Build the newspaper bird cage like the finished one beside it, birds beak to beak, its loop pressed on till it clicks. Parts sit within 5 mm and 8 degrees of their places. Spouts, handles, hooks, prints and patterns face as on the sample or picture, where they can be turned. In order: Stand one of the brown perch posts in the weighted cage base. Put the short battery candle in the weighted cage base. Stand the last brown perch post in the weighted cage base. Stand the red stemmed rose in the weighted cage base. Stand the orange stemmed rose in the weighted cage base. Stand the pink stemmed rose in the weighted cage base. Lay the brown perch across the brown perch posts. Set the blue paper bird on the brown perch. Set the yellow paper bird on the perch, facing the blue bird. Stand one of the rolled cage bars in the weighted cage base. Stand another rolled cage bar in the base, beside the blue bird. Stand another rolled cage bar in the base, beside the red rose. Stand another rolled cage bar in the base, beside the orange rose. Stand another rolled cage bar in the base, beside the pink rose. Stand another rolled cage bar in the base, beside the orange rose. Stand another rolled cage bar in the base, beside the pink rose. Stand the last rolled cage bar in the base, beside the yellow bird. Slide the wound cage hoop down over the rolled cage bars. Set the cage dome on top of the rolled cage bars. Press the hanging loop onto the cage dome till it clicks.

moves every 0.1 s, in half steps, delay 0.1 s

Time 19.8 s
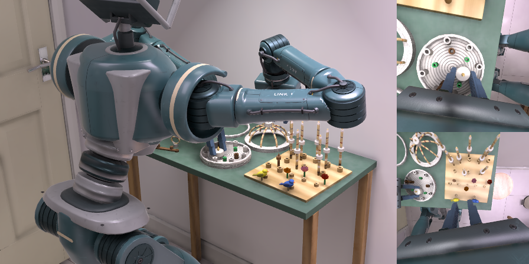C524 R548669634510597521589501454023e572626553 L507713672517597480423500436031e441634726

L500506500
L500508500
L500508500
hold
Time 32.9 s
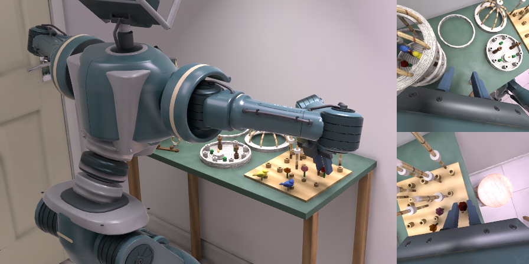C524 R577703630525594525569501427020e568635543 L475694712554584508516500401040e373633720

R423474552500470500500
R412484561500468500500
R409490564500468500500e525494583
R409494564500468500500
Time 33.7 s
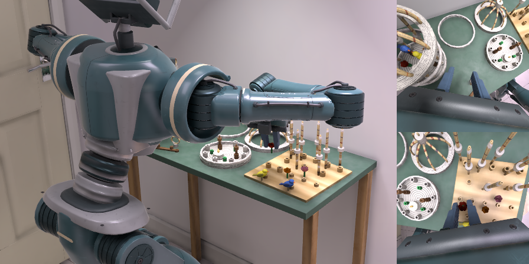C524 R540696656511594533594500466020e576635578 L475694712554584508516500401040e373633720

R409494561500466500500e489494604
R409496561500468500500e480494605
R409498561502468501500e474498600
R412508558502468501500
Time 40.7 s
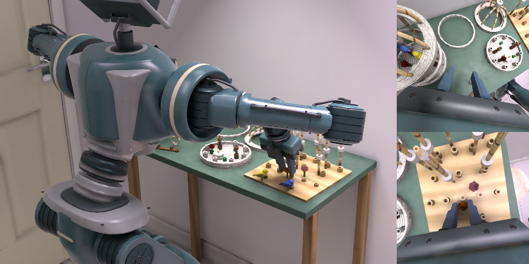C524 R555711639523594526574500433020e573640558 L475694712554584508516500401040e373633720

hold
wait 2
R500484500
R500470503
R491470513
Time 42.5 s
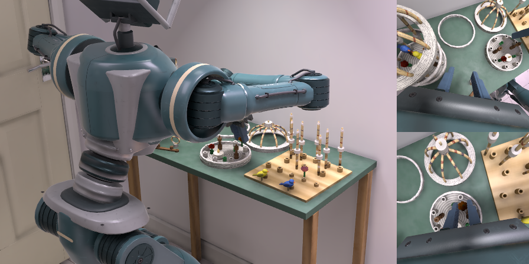C524 R523704681526594522565500424020e563643618 L475694712554584508516500401040e373633720

R488514516
R498510506
hold
R500500500
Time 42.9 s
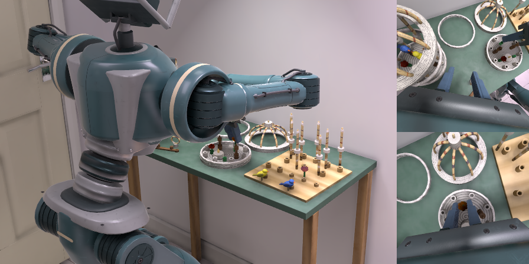C524 R520706684527594523565500424020e561644621 L475694712554584508516500401040e373633720

hold
hold
R500502500
R500506500
R500508500
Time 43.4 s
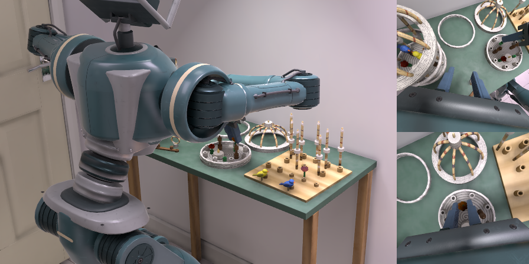C524 R520707684526594523565500424020e561644621 L475694712554584508516500401040e373633720

R500508500
R500508500
R501510498
R501516498
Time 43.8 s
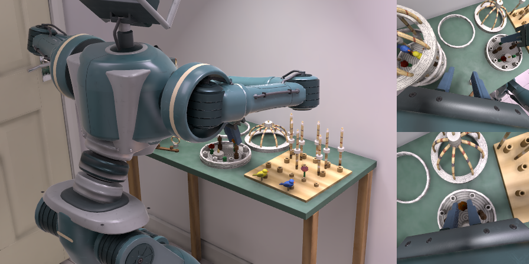C524 R520709684526594523565500424020e561645621 L475694712554584508516500401040e373633720

R502510501
R500506500
R500502500
hold
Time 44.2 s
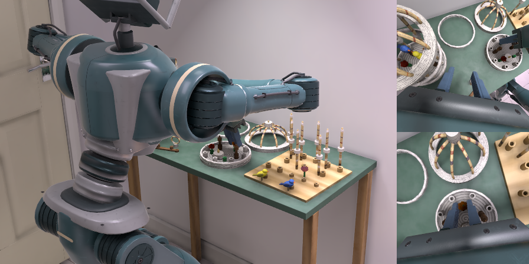C524 R520710684526594523565500424020e560646621 L475694712554584508516500401040e373633720

hold
R500500500502500501507
hold
hold
hold
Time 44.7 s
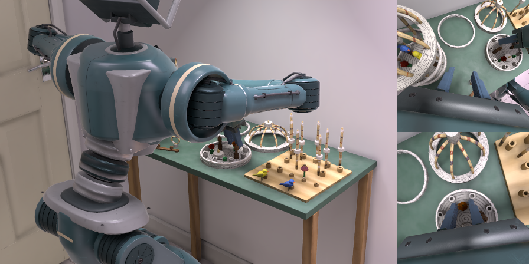C524 R520710684526594523565501424027e561646620 L475694712554584508516500401040e373633720

hold
hold
hold
hold
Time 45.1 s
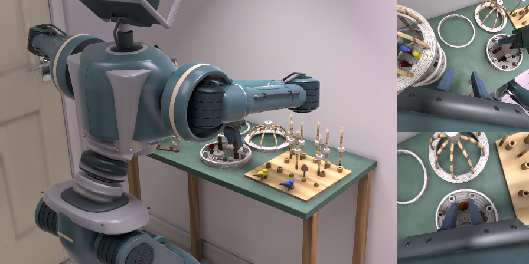C524 R520710684526594523565501424027e561646620 L475694712554584508516500401040e373633720

hold
R500482500
R503462497
R508454485500502500500
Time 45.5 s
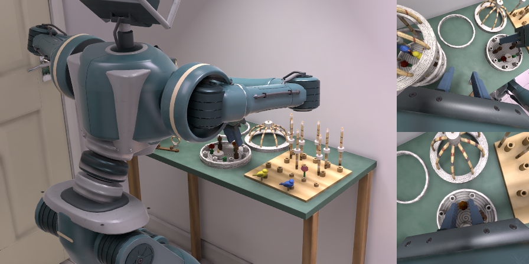C524 R520706684526594523565501424027e561644620 L475694712554584508516500401040e373633720

R516456469
R533464444500504500500
R546472420500506500500
R554484411500506500500
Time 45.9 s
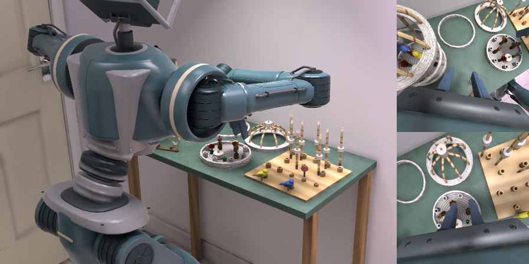C524 R527698672526594523563501422027e568639609 L475694712554584508515500401040e373633720

R559490414498506499500
R568494419497506500500
R577494424499506502500
R585494433500506500500
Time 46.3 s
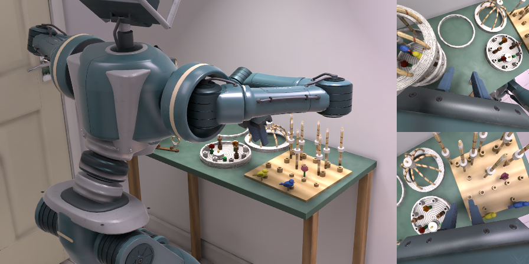C524 R542696654527594521559501419027e575637584 L475694712554584508515500401040e373633720

R590494443498504499500
R587502452498504499500
R582514458500506500500
R563530467
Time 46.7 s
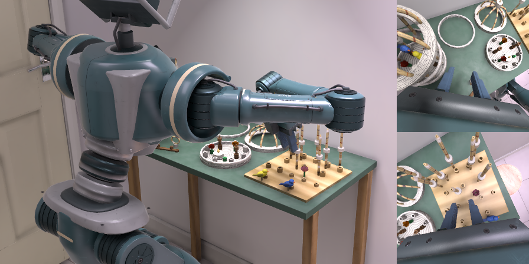C524 R563698642528594520556501417027e575636562 L475694712554584508515500401040e373633720

R541542480498504499500
R522540490
R508530497500502500500
R501516498
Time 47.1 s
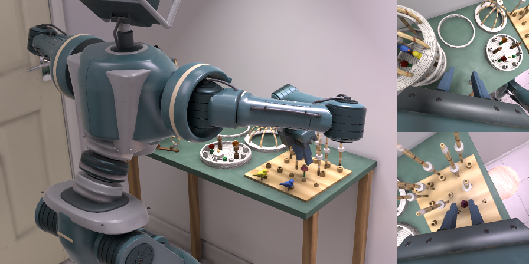C524 R567705640529594519555500416027e574638558 L475694712554584508516500401040e373633720

hold
hold
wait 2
R500512500
R500522500
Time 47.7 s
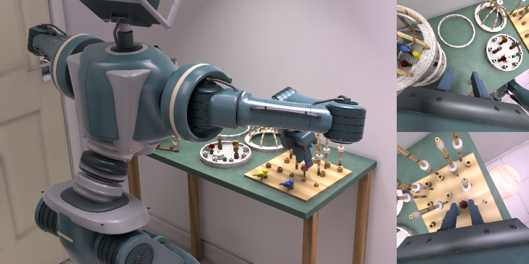C524 R567707640529594519554501416027e574639559 L475694712554584508516500401040e373633720

R500524500
R500520500
R500512500
hold
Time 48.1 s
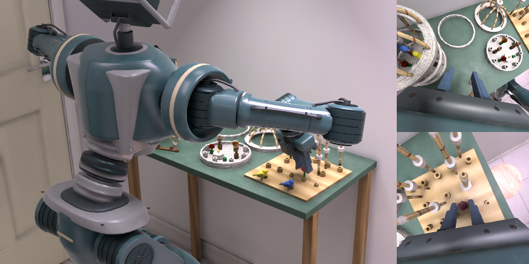C524 R567711640529594519554501416027e574641559 L475694712554584508516500401040e373633720

hold
R500500500500500500497
R500500500500500500496
hold
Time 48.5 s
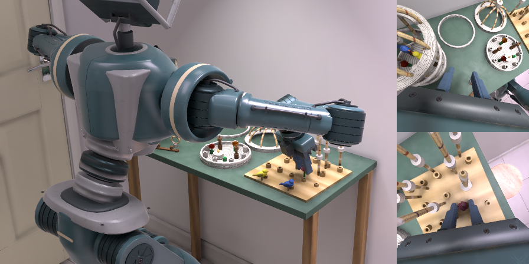C524 R567711640529594519554501416023e574641559 L475694712554584508516500401040e373633720

R500500500500500500497
hold
hold
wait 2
R500484500
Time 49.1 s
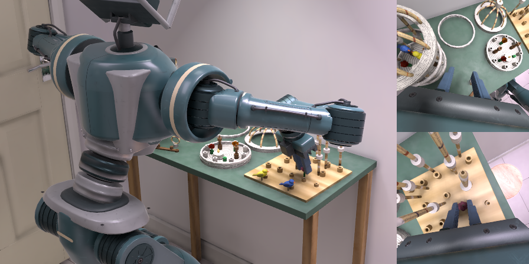C524 R567711640529594519554501416021e574641559 L475694712554584508516500401040e373633720

R497470500
R486468504500508500500
R469474505500518500500e507488525
R444478509500528500500
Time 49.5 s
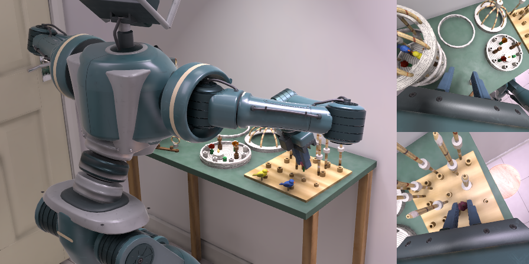C524 R564704641530594518549501413021e574639562 L475694712554584508516500401040e373633720

R420484512500538500500
R408490518500544500500
R404494522500546500500
R404494531500546500500
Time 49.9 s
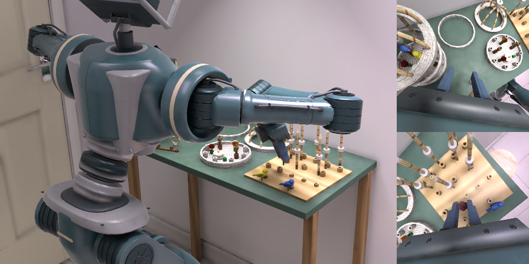C524 R547702644533594509524501403021e575641583 L475694712554584508516500401040e373633720

R406494540502546501500e471510634
R413494551502546501500e458480636
R417496558500544500500e451454629
R425498562500544500500e444456613
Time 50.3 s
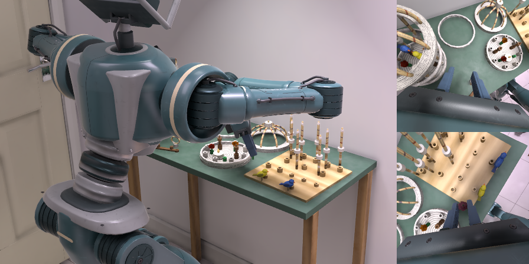C524 R527701653534594497489501401021e567638613 L476694712554584508516500401040e373633720

R432502563502542501500e438470595
R445514553502536501500e447492570
R460524540502528501500e459512547
R477526520502518501500
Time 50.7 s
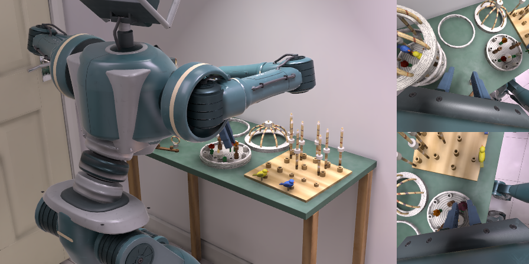C524 R512703666531594486458501409021e555636629 L475694712554584508516500401040e373633720

R491522508502510501500
R497514503
hold
hold
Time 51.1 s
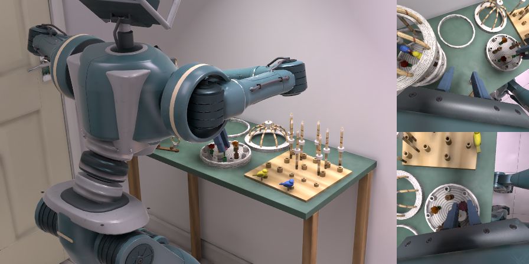C524 R511706667530594486454501411021e553638631 L475694712554584508515500401040e373633720

R501500498500500500500
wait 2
R500504500
R500506500
R500508500
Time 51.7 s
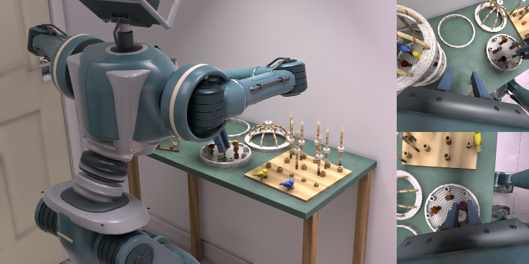C524 R511707667530594486454501411021e554639630 L475694712554584508516500401040e373633720

R500508500
R500510500
R500510500
R500510500
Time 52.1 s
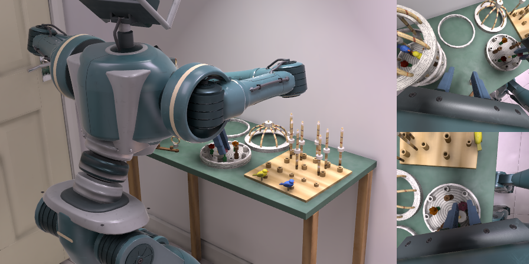C524 R511709667530594485454501411021e553640631 L475694712554584508516500401040e373633720

R500510500
hold
hold
hold
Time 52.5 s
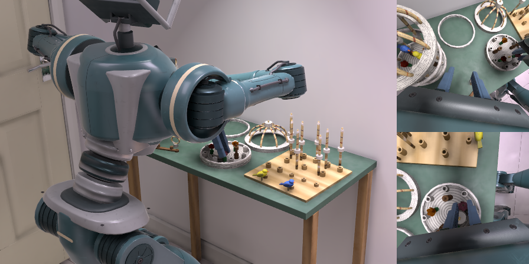C524 R511711667530594486454501411021e553640631 L475694712554584508516500401040e373633720

hold
R500500500500500500507
hold
hold
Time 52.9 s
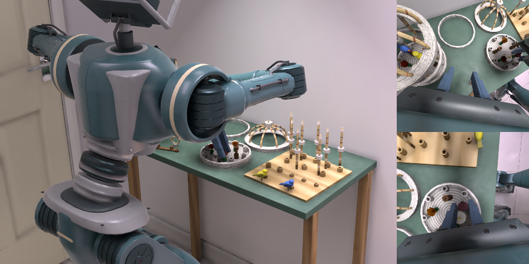C524 R511711667530594486454501411028e553640631 L475694712554584508516500401040e373633720

hold
R500484500 L497496492499506507500
R501466498500494500500 L489494480498514514483
R515454489502478501500 L479508460499524526500
R530448475500460503500 L468528443498532536500
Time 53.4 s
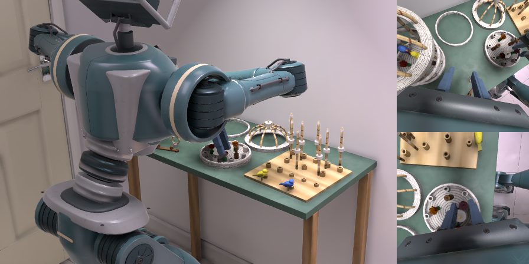C524 R512706667531594487458501409028e555636629 L474693709548588504508500400035e376632721

R546442463500442506500 L465546437502540544500
R555438452500432506500 L464560444505544546500e589492535
R562438448499428504500 L472562462507540541500e590498531
R560440446499426504500 L480558480509532535500e584502526
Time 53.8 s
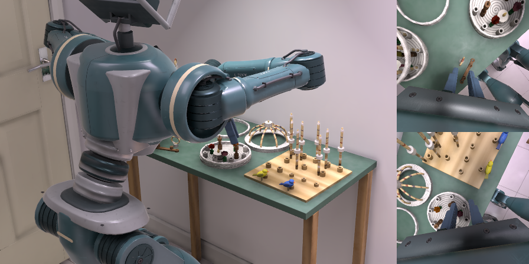C524 R524691656530595504509501400028e568626610 L466706696514599496474500403023e392631728

R560440446498426506500 L488546489507524525500
R560442443496428505500 L495530496505516515500
R560442443495428503500 L497514500
R559444445495428503500
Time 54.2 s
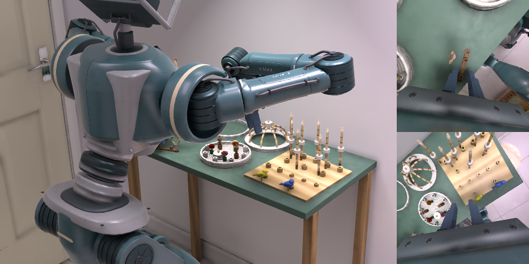C524 R536679646521596516555501416028e575621577 L464713694500600499462499407023e403632730

R552452450495436503500 L500500500500500500500
R544464456496448502500
R532480469497464500500
R520492480497476500500
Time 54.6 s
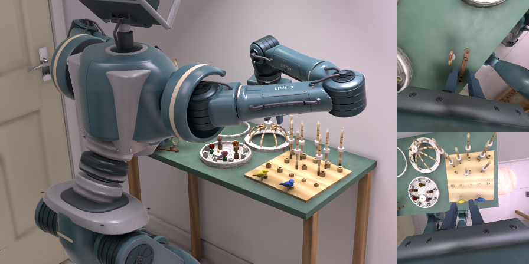C524 R547669635511597521585501448028e572624555 L464713694500600499462500408023e403632730

R511498491
R504500498498498499500
hold
hold
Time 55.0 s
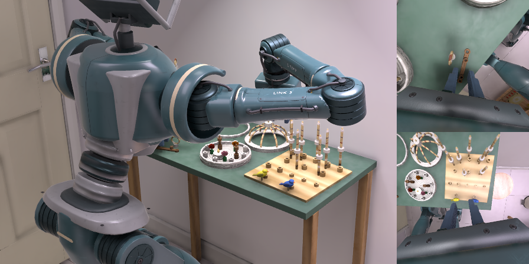C524 R548669634510597521589500454028e572624553 L464713694500600499462500407023e403632730

L500506500
L500514500
L500520500
L500520500
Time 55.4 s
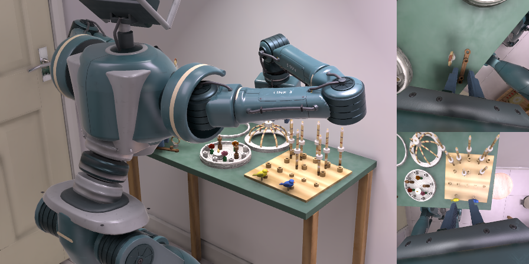C524 R548669634510597521589500454028e572624553 L464715694500600499462499408023e403633731

L500516500
L500512500
L500508500
hold
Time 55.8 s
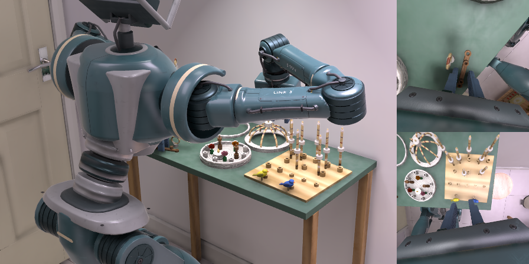C524 R548669634510597521589500454028e572624553 L464718694500600499462499407023e404635731

hold
L500498500502500501486
hold
L500500500500500500500
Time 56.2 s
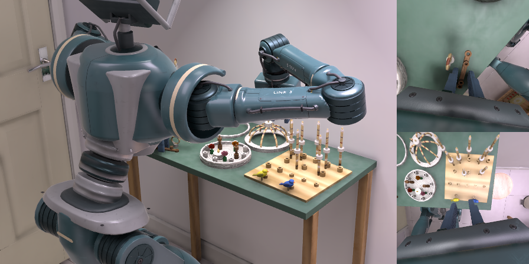C524 R548669634510597521589500454028e572624553 L464718694500600500462500407013e405634731

hold
hold
hold
L501484498500502500500
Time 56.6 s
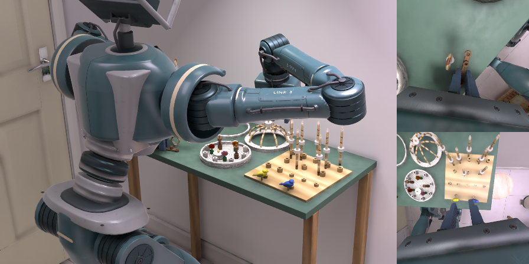C524 R548669634510597521589500454028e572624553 L464718694500600500462500407010e405635731

L504466498500506500500
L518450495500512500500
L535446491500518500500
L557452483500522500500e561466503
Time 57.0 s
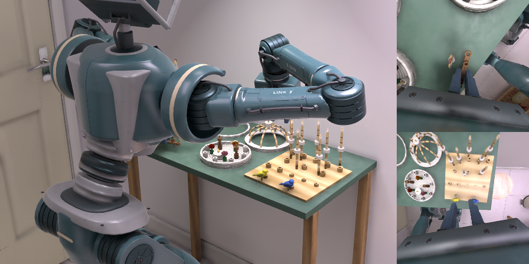C524 R548669634510597521589500454028e572624553 L468708693500600500454500411010e407630731

L575462478500524500500
L586472474500524500500
L590482473500526500500
L593488472500526500500
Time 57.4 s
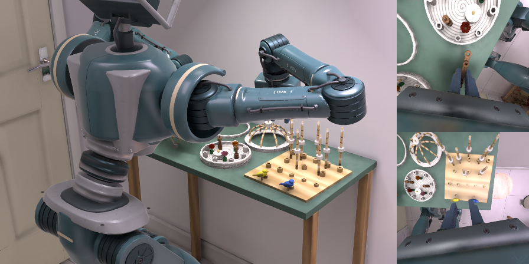C524 R548669634510597521589500454028e572624553 L489702687500600500436500423010e427626730

L593492472498526499500
L590494473498524499500e582496473
L583496475500522500500
L568498480500518500500
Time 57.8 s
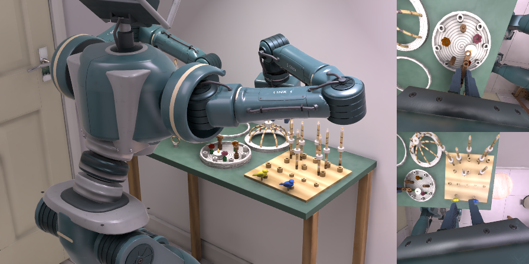C524 R549669634510597521589500454028e572624553 L508701681499600499423499436010e447626724

L551504484498514499500
L532510491500510497500
L515512498501506498500
L506508500
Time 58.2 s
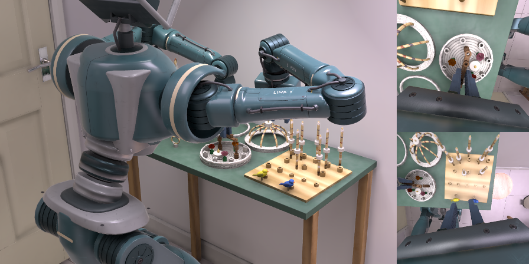C524 R548669634510597521589500454028e572624553 L514702679500600499419499441010e453628720

hold
hold
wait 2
L500502500
L500506500499500502500
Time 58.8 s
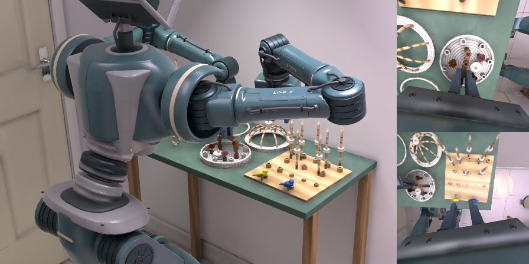C524 R548669634510597521589500454028e572624553 L514703679500600499419500441010e454628720

L500508500
L500508500
L500512500
L500516500
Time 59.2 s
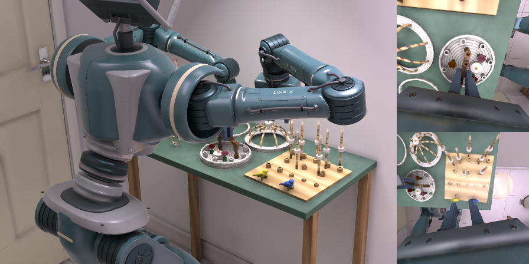C524 R548669634510597521589500454028e572624553 L514704679499600499419499441010e454629720

L500514500
hold
hold
hold
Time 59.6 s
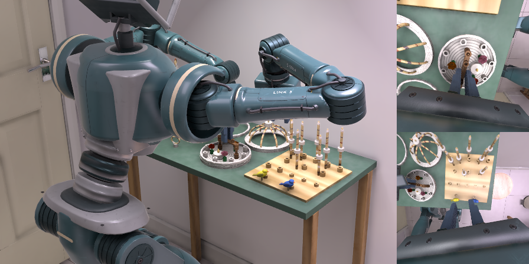C524 R548669634510597521589500454028e572624553 L514706679499600499419499441010e454630720

hold
hold
hold
hold
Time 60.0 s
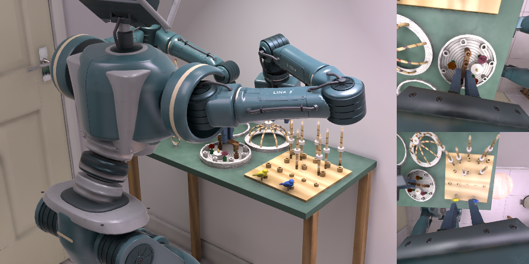C524 R548669634510597521589500454028e572624553 L514706679499600499420499441010e454630720

hold
hold
hold
L499502502
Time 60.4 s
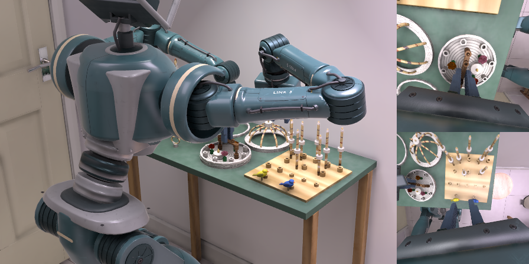C524 R548669634510597521589500454028e572624553 L514706679499600499420499441010e454630720

L499500502498500499511
L500500500
hold
hold
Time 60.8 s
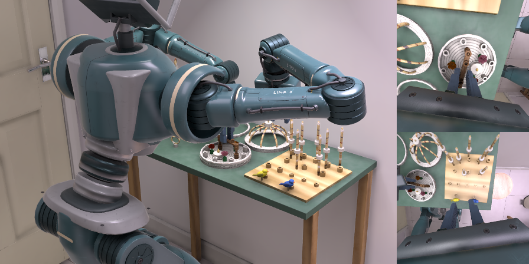C524 R548669634510597521589500454028e572624553 L514706679499600499420499441021e454630720

hold
hold
R504498493499518502500 L500486500
R509498484496540502500 L499472502500498500500
R512508474493556505500e498496496 L492468506497492497500
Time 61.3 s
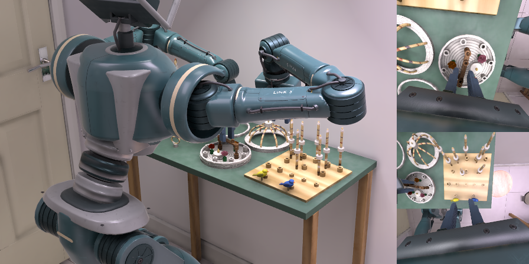C524 R549669632512598518581500442028e572624553 L514703679500600499420499440021e453629720

R514522469493566508500e496496489 L481472513492482493500
R514530469496572507500e495504490 L462476528486466488500
R512532471496572507500 L445480542483454483500
R508536473495572509500 L435484550483448477500e365500539
